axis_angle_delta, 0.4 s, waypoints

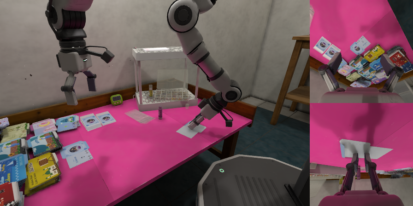R 305 -239 20, 56 -15 -81, 26 97 0, 16. L 645 -2 230, 0 0 -100, 0 100 0, 96. Camera 355 415 419, 16 -89 -42, -98 -17 -1

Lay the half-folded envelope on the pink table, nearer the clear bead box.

right position: -4.2 -2.3 0.0; rotation: -0.54 0.79 -0.29 0.3
left position: 0.0 0.0 -0.1; rotation: 0.67 -0.69 -0.27 0.1
